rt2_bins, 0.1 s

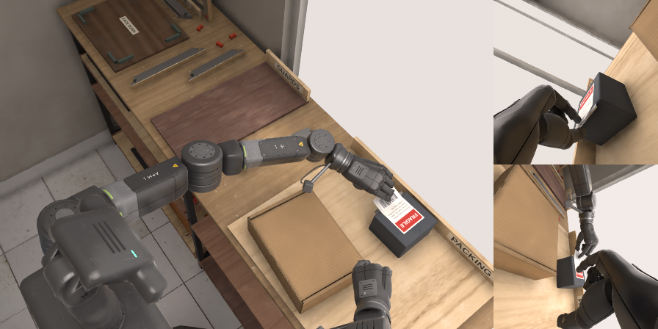R 482 -199 163, 50 -7 -86, 49 84 22, 53, tips 15 1 125, 15 93 125, 6 43 74, -9 40 66, -22 39 60. L 706 -42 98, 50 -43 -75, -1 86 -50, 0, tips 15 -36 125, 16 -58 127, 6 -43 74, -10 -40 66, -22 -39 60. Base. Camera 54 -307 1158, 34 44 -83, 79 -61 0

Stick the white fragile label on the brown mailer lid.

0 128 128 128 128 128 128 115 128 128 128 128 128 128 128 128 128 128 128 128 128 128 128 128 128 128 128 128 128 255 128 127 128 128 131 128 128 128 128 128 128 128 128 128 128 128 128 128
